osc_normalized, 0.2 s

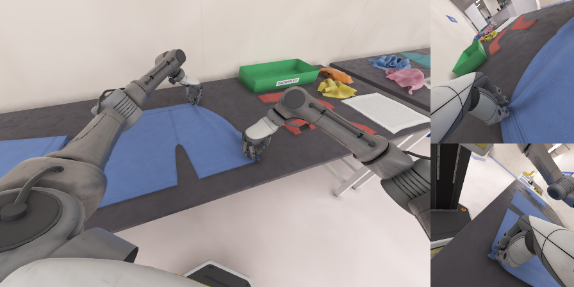R 546 30 18, 0 0 -100, -62 79 0, 0, tips 17 40 134, 25 53 135, 8 58 136, -11 52 132. L 806 386 19, 0 -1 -100, -62 78 0, 0, tips 17 -39 135, 26 -55 136, 2 -54 135, -11 -50 131. Base. Head 20 46. Camera 130 29 485, 65 24 -72, 34 -94 0

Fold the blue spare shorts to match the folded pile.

[-0.015, 0.027, 0.056, 0.000, 0.000, 0.000, 1.00, 0.000, 0.000, 0.000, 0.000, 0.000, 0.000, 0.000, 0.000, 0.000, 0.000, 0.000, 0.000, -0.006, 0.004, 0.027, 0.000, 0.000, 0.000, 1.00, 0.000, 0.000, 0.000, 0.000, 0.000, 0.000, 0.000, 0.000, 0.000, 0.000, 0.000, 0.000, 0.000, 0.000, 0.000, 0.000, 0.000]
